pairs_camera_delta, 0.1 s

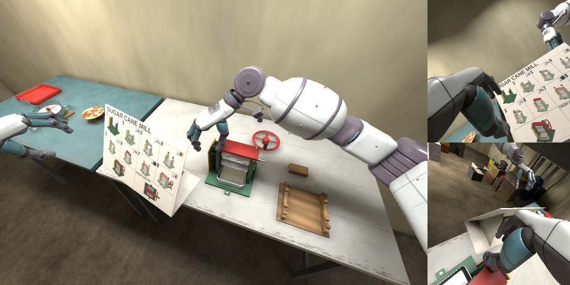R -15 5 610, -3 69 72, -99 8 -12, 48, tips 42 31 152, 34 99 154, 9 99 154. L -501 -5 537, 29 24 93, -45 89 -9, 71, tips 21 -12 153, 34 -104 155, 9 -104 154. Base. Head 0 48. Camera 659, 0 -68 -74

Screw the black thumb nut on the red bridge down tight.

R: position x=+28 y=-5 z=+9 rotation rx=+0.8 ry=-1.8 rz=-2.0 grip=+13 thumb thumb_x=-45 thumb_y=-14 thumb_z=-3 index index_x=+0 index_y=+0 index_z=+0 | L: position x=+0 y=-2 z=+7 rotation rx=-0.4 ry=+0.0 rz=+0.0 grip=+1 thumb thumb_x=+0 thumb_y=+1 thumb_z=+0 index index_x=+0 index_y=+0 index_z=+0 middle middle_x=+0 middle_y=+0 middle_z=+0 | base forward=+0 left=+0 turn_left=+0.0
